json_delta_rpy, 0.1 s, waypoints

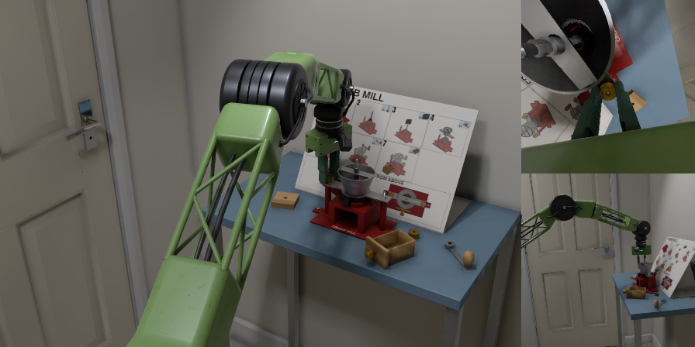R 1088 60 96, 0 -1 -100, -87 49 0, 23. Base. Camera -266 -352 832, 82 36 -45, 39 -92 -3

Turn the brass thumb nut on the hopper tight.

{"arm": {"position": {"x": 0.8, "y": 0.6, "z": 1.0}, "rotation": {"roll": -0.2, "pitch": -0.2, "yaw": -43.8}, "grip": 0.15}, "base": {"forward": 0.1, "left": -0.1, "turn_left": 0.0}}
